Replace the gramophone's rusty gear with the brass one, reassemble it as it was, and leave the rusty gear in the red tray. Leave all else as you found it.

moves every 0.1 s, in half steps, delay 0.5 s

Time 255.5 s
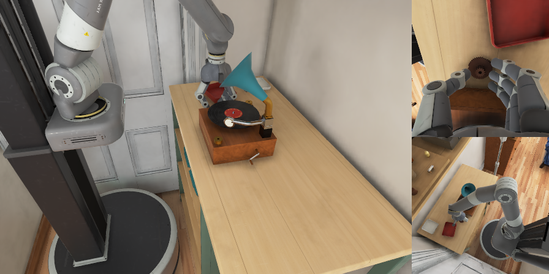C538 R511627464499600500597501526038t500467676i530530678m500529678r470530677e455493417

Rt500502502i500496501m500496501r500496501
Rt500503501
Rt500503501i500496500m500496500
Rt500505500i500495500m500495500r500495500
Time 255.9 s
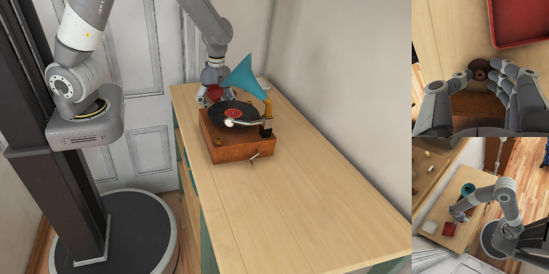C538 R511629464500600500597500526032t500472675i530528677m500527677r470528677e455493417

Rt500505500i500494500m500495500r500494500
Rt500505500m500495500r500494500
Rt500499500i500495500m500495500r500494500
Ri500494500m500499500r500494500
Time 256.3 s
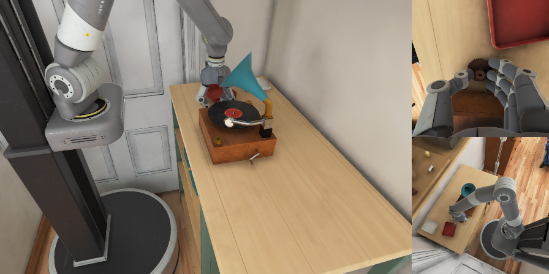C538 R511629464500600500597500526025t500475676i530524678m500523678r470524678e455493417

Ri500494500r500494500
Ri500494500r500494500
Ri500494500r500494500
Ri500494500r500494500
